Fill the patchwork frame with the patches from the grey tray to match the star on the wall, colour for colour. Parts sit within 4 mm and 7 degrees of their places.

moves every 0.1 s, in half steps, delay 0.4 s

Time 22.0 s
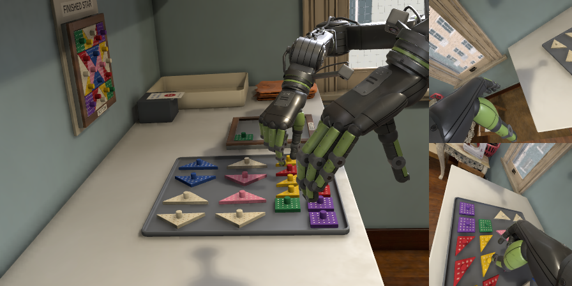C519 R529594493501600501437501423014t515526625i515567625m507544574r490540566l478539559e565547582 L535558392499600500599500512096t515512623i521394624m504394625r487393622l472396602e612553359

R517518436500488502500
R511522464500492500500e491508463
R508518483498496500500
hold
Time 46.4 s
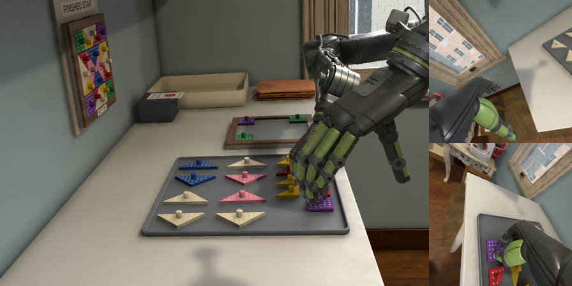C519 R540605476501600501434501425001t515536624i516560625m507544573r490540566l479539559e560554571 L535558392499600500599500512096t515512623i521394624m504394625r487393622l472396602e612552359

R505454565
R506466592m500500497r500501498l500500498
R506480612500498500500e569478597
R506488621
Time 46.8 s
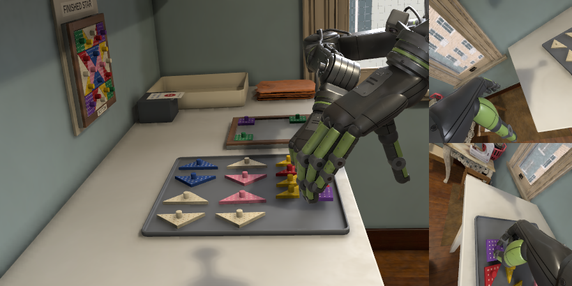C519 R540598479501600501434501425000t515536624i516560625m507544569r490540561l479540555e562549575 L535558392499600500599500512096t515512623i521394624m504394625r487393622l472396602e612552359

R506492619
R506494619
R506496619500498500500
R507498617r500501499l500501500 L502498500
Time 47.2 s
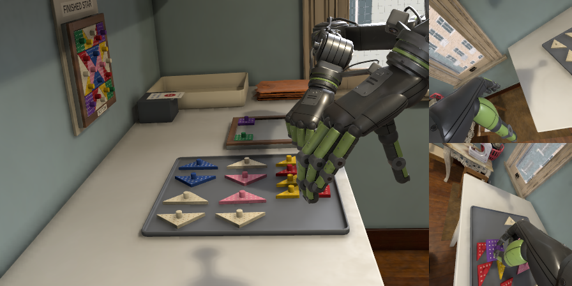C519 R541592500500600501434501425001t515536624i516560625m507544566r490541559l479540553e576545596 L535558392499600500599500512096t515512623i521394624m504394625r487393622l472396602e612552359

R506500619
R506504619
R506506619500498498500
R507506617
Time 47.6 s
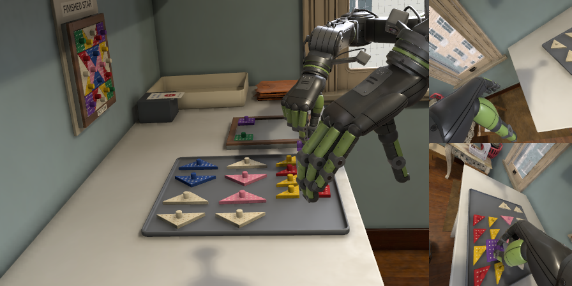C519 R542591526500600500435500424000t515536624i516560625m507544566r490541559l479540553e599543611 L535558392499600500599501512096t515512623i521394624m504394625r487393622l472396602e612552359

R505508616500498500500
R505516598
R503524573
R501532548
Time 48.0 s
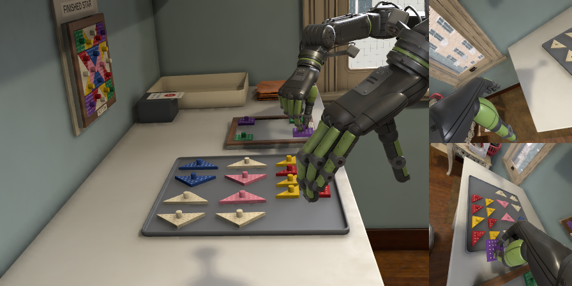C519 R543592552501600500436501424000t515536624i516560625m507544566r490542558l478541553e619540617 L535558392499600500599501512096t515512623i521394624m504394625r487393622l472396602e612552359

R502534527
R502520511
hold
hold
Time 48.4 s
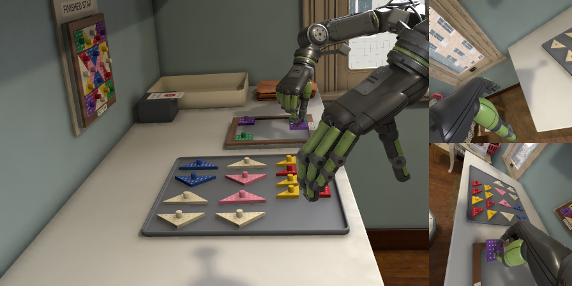C519 R544596572501600499436500423000t515536624i516560625m507544566r490542558l478541553e626539618 L535558392499600500599501512096t515512623i521394624m504394625r487393622l472396602e612552359

hold
hold
hold
R501498496
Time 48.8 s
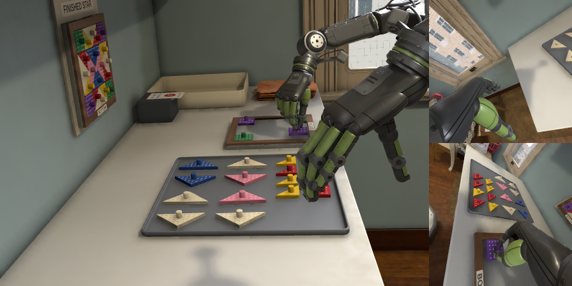C519 R544600574501600499436500423000t515536624i516560625m507544566r490542558l478541553e626539618 L535558392499600500599501512096t515512623i521394624m504394625r487393622l472396602e612552359

R501498494
hold
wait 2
R501502502
R503506503500498500500
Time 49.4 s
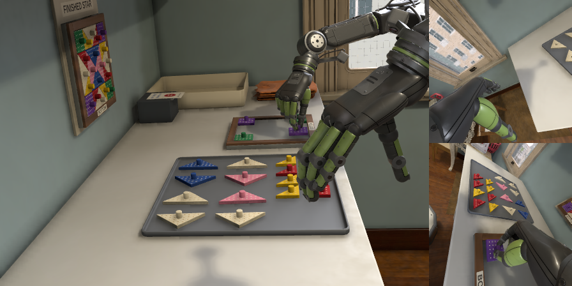C519 R544600574501600500436500423000t515536624i516560625m507544566r490542558l478541553e626539618 L535558392499600500599501512096t515512623i521394624m504394625r487393622l472396602e612552359

R503508503
R502510500
R503508495t502506498
R507504489
R506504491
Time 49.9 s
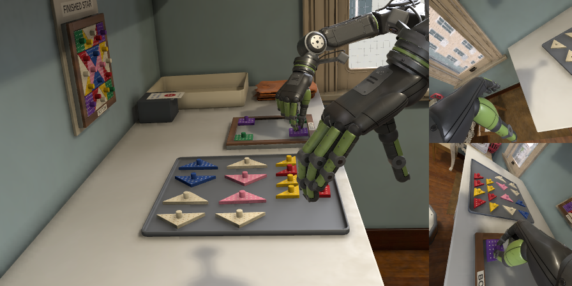C519 R545601574501600500437500422000t515536624i516560625m507544566r490542558l478541553e626539618 L535558392499600500599501512096t515512623i521394624m504394625r487393622l472396602e612552359

R503506497
hold
hold
Rt501505499i501496499
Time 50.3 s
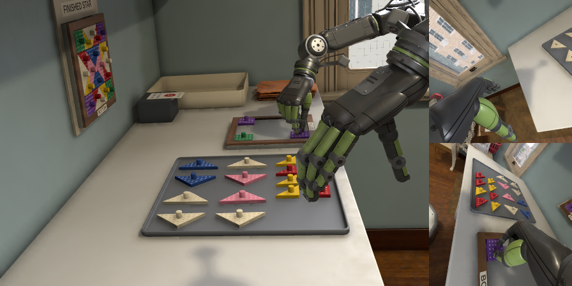C519 R545603573501600500437500423001t516536624i516560625m507544566r490542558l478541553e626539618 L535558392499600500599501512096t515512623i521394624m504394625r487393622l472396602e612552359

Rt500502500i500499500
Rt500499500i500501500
Rt500497500i499503500
Rt500495500i499505500
Rt500491500i499507500m500500502r500500502l500499502
Rt501490500i500508500r500500504l500499504
Rt500491500i500507500m500497505l500500503
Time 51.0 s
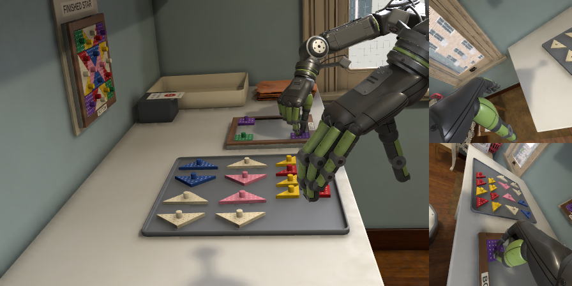C519 R546604573501600500437500423002t515535624i516561625m507544566r490542558l478541553e626539618 L535558392499600500599501512096t515512623i521394624m504394625r487393622l472396602e612552359

R502498500t500493500i500505500m499498505r499500503l500500502
R502490500t500498501i500501501m499500506r500498504l501499503
R500478498t500505500i500497500m500502503
R495468495t501510499i501493499m500501499r500500499l501500499
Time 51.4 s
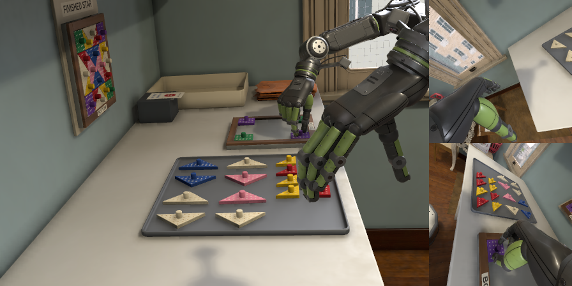C519 R546604573501600500437500423014t515526624i515568625m507543568r490542562l478540556e626539618 L535558392499600500599501512096t515512623i521394624m504394625r487393622l472396602e612552359

R488464489500498500500t500502500i500497500m500501501r500500501l500500501
R476474473500496500500t500502500i500497500m500500501r500500501l500500501
R459486457500492500500t499497501i499502501m500500502l500499502
R441490438500490500500i499500500r500500501
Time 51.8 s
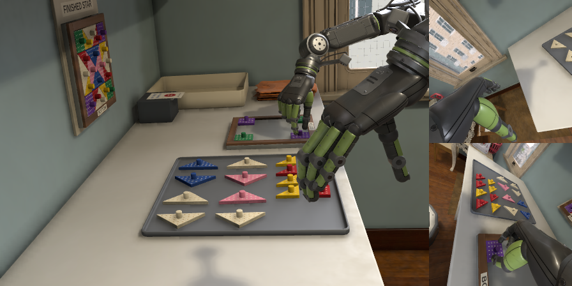C519 R546601573501600500437500423014t515527624i515569625m506543573r490540565l479539559e627539618 L535558392499600500599501512096t515512623i521394624m504394625r487393622l472396602e612552359

R429490427500488500500e400516478
R425494420500488500500t500499500e395510468 Le500500500
R423498420501488502500
R425500420501486502500
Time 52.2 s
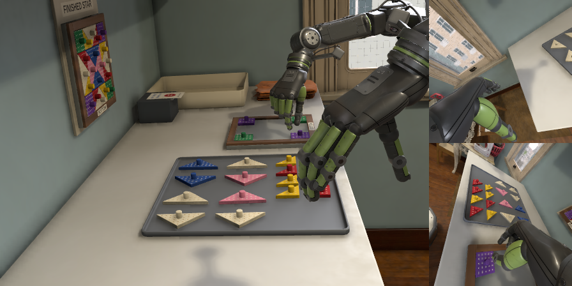C519 R537596564501600500441500419012t515528625i515567626m506543574r490540566l479539560e615542617 L535558392499600500599501512096t515512623i521394624m504394625r487393622l472396602e612552359

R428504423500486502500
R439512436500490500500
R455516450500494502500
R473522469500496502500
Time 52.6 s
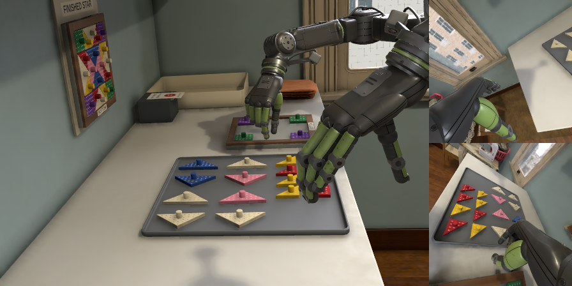C519 R519596546501600500450501414013t515527625i515566625m506543574r490540566l479539560e592544608 L535558392499600500599500512096t515512623i521394624m504394625r487393622l472396602e612552359

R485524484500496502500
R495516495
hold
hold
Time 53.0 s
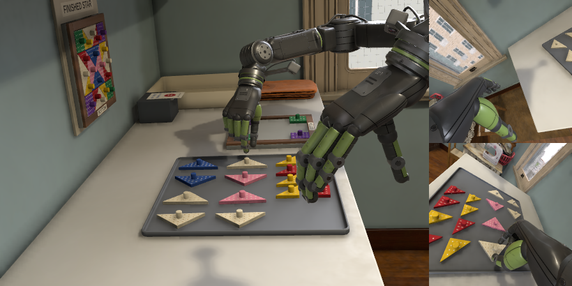C519 R508600535502600500455501411013t515527625i515566625m506543574r490540566l479539560e579547598 L535558392499600500599500512096t515512623i521394624m504394625r487393622l472396602e612552359

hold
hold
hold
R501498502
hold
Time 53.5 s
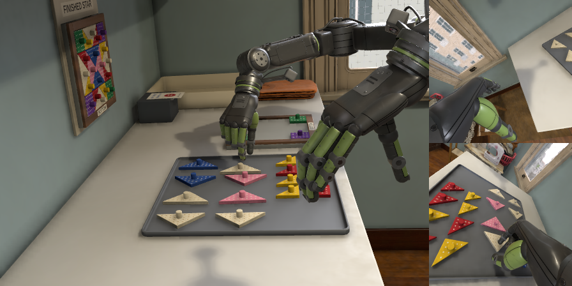C519 R508602534501600500456500410013t515527625i515566625m506543574r490540566l479539560e578548597 L535558392499600500599501512096t515512623i521394624m504394625r487393622l472396602e612552359

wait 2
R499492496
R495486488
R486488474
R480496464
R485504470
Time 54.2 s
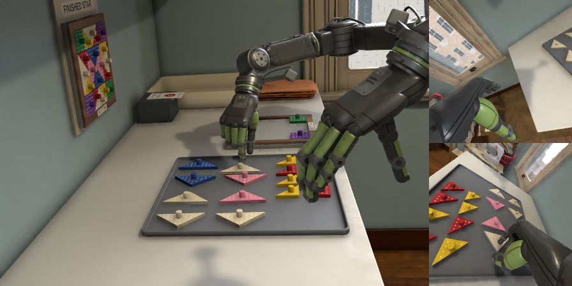C519 R508602534501600500456500410013t515527625i515566625m506543574r490540566l479539560e578548597 L535558392499600500599500512096t515512623i521394624m504394625r487393622l472396602e612552359

R490508481
hold
R500500498
R502498500
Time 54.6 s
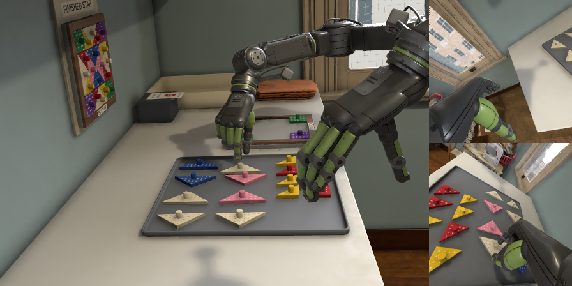C519 R504601528501600500456501410013t515527625i515566625m506543574r490540566l479539560e573548592 L535558392499600500599500512096t515512623i521394624m504394625r487393622l472396602e612552359

hold
R502500500t500506500i500495500
R502508500e497498497
R501516502t500506500i501495500
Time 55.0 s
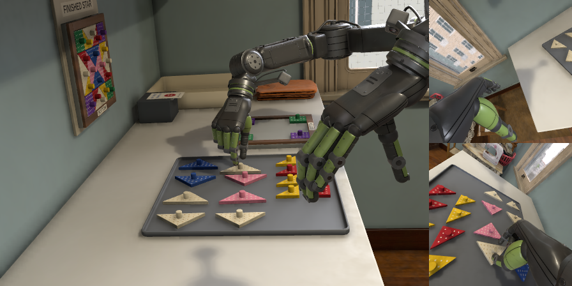C519 R503602527501600500456500410013t515527625i515566625m506543574r490540566l479539560e572549591 L535558392499600500599501512096t515512623i521394624m504394625r487393622l472396602e612552359

R500514500t500505500i501495500
R502510500t500505500i501495500
R502504500t500505500i500495500
Rt500503499i500498499
Rt501507497i501494497m500500498r500500498l500501498
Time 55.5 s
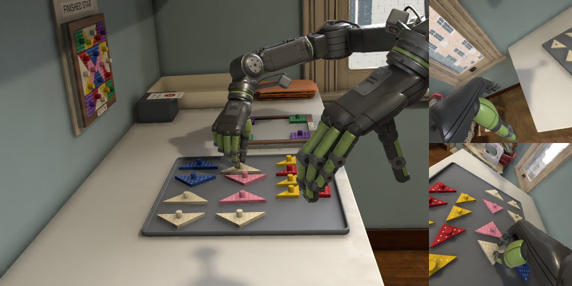C519 R503605527501600500456500410003t515534625i516561625m506543574r490540566l479539560e572549591 L535558392499600500599500512096t515512623i521394624m504394625r487393622l472396602e612552359

Rm500500497r500500497l501500497
R502498500t501508498i501493498m500500497l501500497
R502494500m500500497r500500497l501500497
R502488500m500500497r500500497
R502478500500502500500
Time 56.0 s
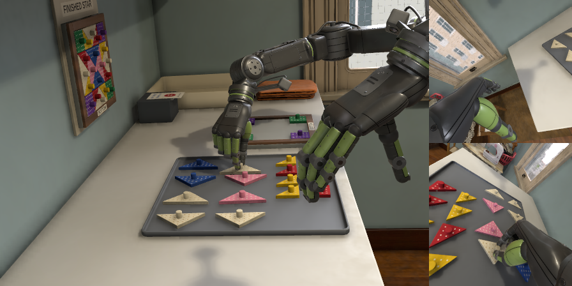C519 R503606527501600500456500410001t515535625i516559625m506543574r490540566l479539559e572550591 L535558392499600500599501512096t515512623i521394624m504394625r487393622l472396602e612552359

R502466507500506500500m500500497r500501497l500501498
R502458517500510500500
R505454540500524500500
R505454563500540500500t500507498m500501498r499501499l500501499
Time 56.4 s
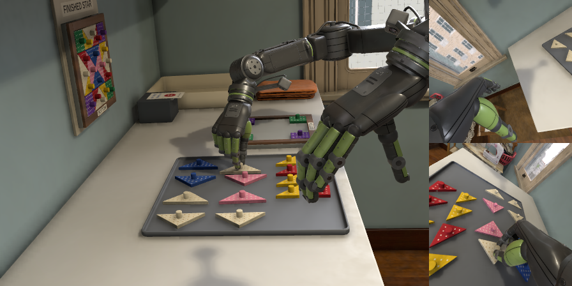C519 R503604527501600500456501410000t515536625i516559625m507544569r490540561l479539555e572549591 L535558392500600500599500512096t515512623i521394624m504394625r487393622l472396602e612552359

R507466588500556500500
R509482607500568500500e563478552
R509490615500574500500
R509494615500576500500
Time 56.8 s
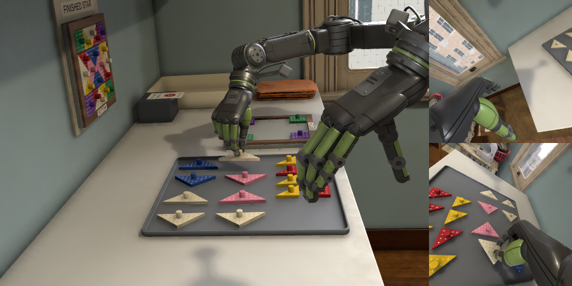C519 R503597531501600500447501415000t515536625i516559625m507544567r491541559l479540554e575546595 L535558392500600500599500512096t515512623i521394624m504394625r487393622l472396602e612552359

R510498613500574500500
R510500613500574500500
R510504613500576498500
R508508611500574498500
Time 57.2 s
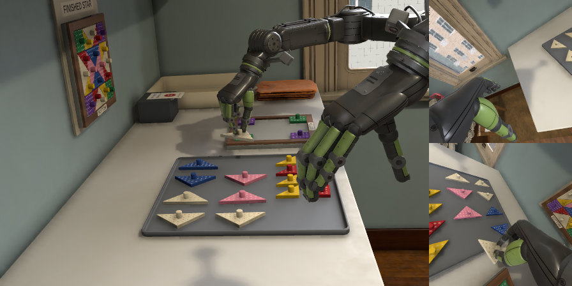C519 R505592556501600500410501457001t515536625i516559625m507545566r490541559l478541553e592541608 L535558392499600500599501512096t515512623i521394624m504394625r487393622l472396602e612552359

R506514592502562500500
R506522569502546500500
R505530547500530500500
R504532526500518500500
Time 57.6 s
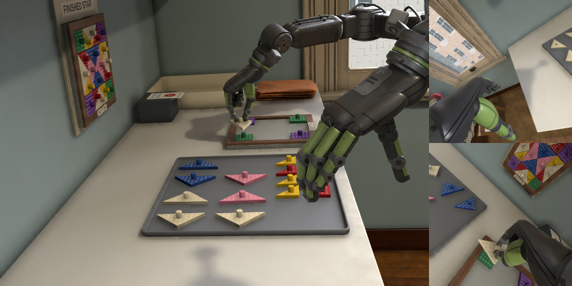C519 R507593579501600500400501505001t515536625i516559625m507545566r490541559l478541553e599541611 L535558392499600500599500512096t515512623i521394624m504394625r487393622l472396602e612552359

R503520511
R502506500500502500500
hold
hold
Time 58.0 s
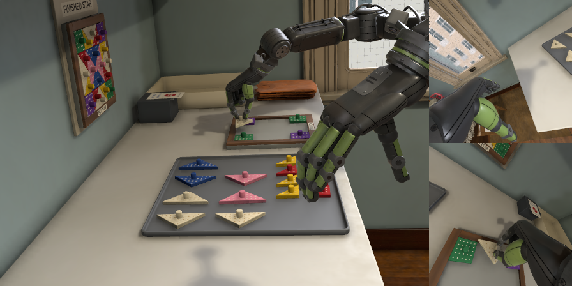C519 R508599596501600500409501543001t515536625i516559625m507545566r490541559l478541553e601543612 L535558392499600500599500512096t515512623i521394624m504394625r487393622l472396602e612552359

hold
hold
hold
R501496496
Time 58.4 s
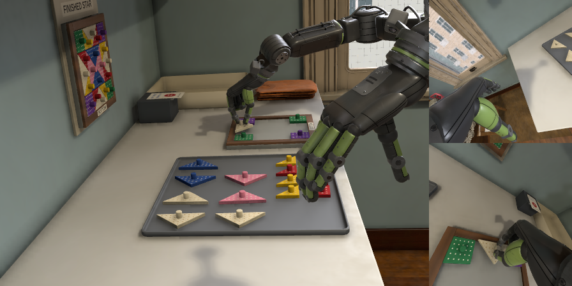C519 R508601597501600500411501545001t515536625i516559625m507545566r490541559l478541553e601543612 L535558392499600500599500512096t515512623i521394624m504394625r487393622l472396602e612552359

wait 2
R502496500
hold
R504496501500502500500
R506498499500504500500
R506500499
R506502499
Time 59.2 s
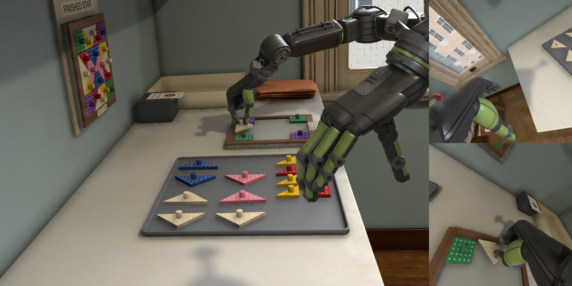C519 R508601596501600500410501544001t515536625i516559625m507545566r490541559l478541553e601543612 L535558392500600500599500512096t515512623i521394624m504394625r487393622l472396602e612552359

R504506501
R502508500
R500506500
R498502500
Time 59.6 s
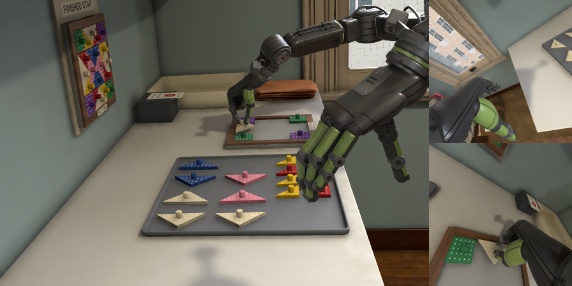C519 R508601596501600500411501546001t515536625i516559625m507545566r490541559l478541553e601543612 L535558392500600500599500512096t515512623i521394624m504394625r487393622l472396602e612552359

R498502500
R499504498
R500504498
hold
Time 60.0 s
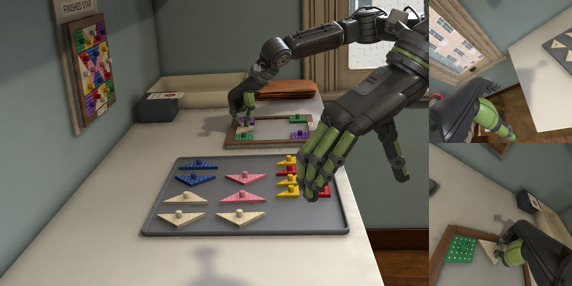C519 R508603597501600500411501546001t515536625i516559625m507545566r490541559l478541553e601543612 L535558392500600500599500512096t515512623i521394624m504394625r487393622l472396602e612552359

Rt502507498
hold
hold
Rt501504499i501497499
Rt499500500i500500501
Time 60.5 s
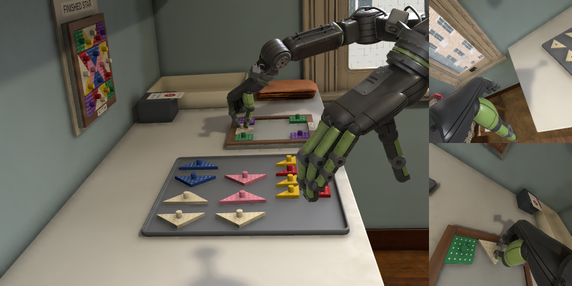C519 R508604597501600500411501546002t514535625i516559626m507545566r490541559l478541553e600544612 L535558392499600500599501512096t515512623i521394624m504394625r487393622l472396602e612552359

Rt500498500i500502500
Rt500496500i499504500
Rt500491499i499509499m500500502r500500502l500499501
Rt501490500i499510500r500500503
Rt501491500i499508500m500498505r500500504l501498503
Rt501494500i500501500r500501503l501498503
R502494500i500498500m500500505r500500502l501499503
R502484500t501505500i501497500r500499503l500500503
R501472496t501510499i501495499m500501500r500499500l500501500e500488502
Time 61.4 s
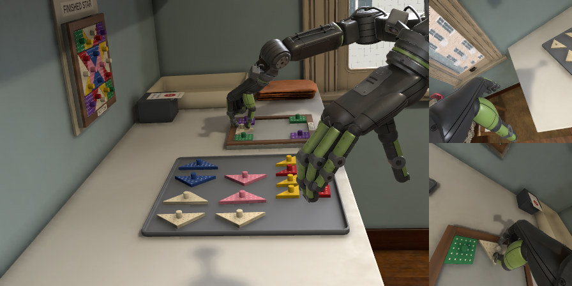C519 R508604596501600500411501546012t514528624i515567625m507545567r490541560l478540554e600544612 L535558392499600500599500512096t515512623i521394624m504394625r487393622l472396602e612552359

R499464487m500500497r500500497l500501498
R494466472500496500500t499499500i499499500m499500502r500499501l500500502
R488478450500490500500i499502501m499500502r500500502l500500502
R480486423500484500500r500500502
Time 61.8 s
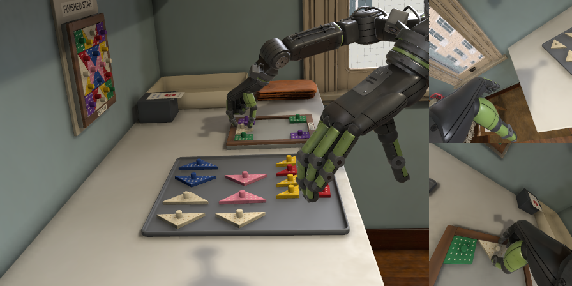C519 R508602597501600500411501546014t516526624i515567625m507544573r490541564l479539558e600543612 L535558392500600500599500512096t515512623i521394624m504394625r487393622l472396602e612552359

R472488396500480500500m500500501r500500502l501500501
R469490383502480500500e437498464
R468490379501480502500m500500501e432494457
R468488379500478502500
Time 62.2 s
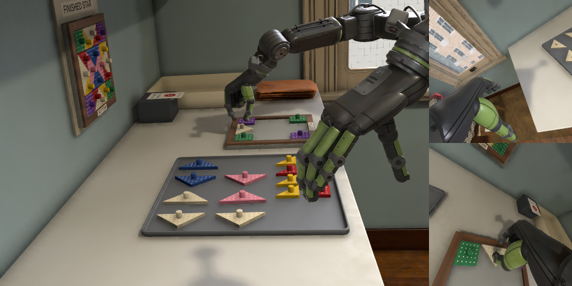C519 R506597590501600500410501543011t515529624i515566625m506544573r490540565l478539559e598542611 L535558392499600500599501512096t515512623i521394624m504394625r487393622l472396602e612552359

R469490381500478500500
R469492381500478500500
R467494381500478500500
R469496381500478500500e443500431
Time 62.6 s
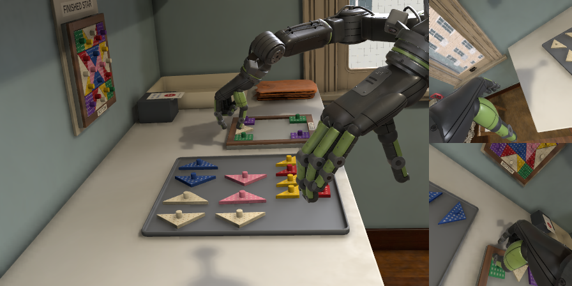C519 R498595562501600500404500526013t515527624i515567626m506543574r490540566l479539560e581541600 L535558392500600500599500512096t515512623i521394624m504394625r487393622l472396602e612552359

R469498381498478501500e443494422
R467500383498478501500
R467500383500478502500
R469502381500478502500
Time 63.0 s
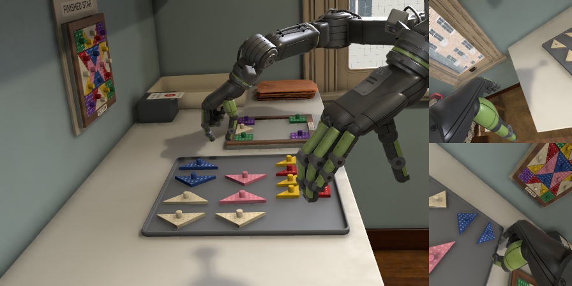C519 R491594540501600501401501512013t515527624i515567626m506544574r490540566l479539560e571542590 L535558392499600500599500512096t515512623i521394624m504394625r487393622l472396602e612552359

R469504381500478502500
R469506383500478500500e473506393
R469506383500478502500e479506384
R470508394500480502500e488510382
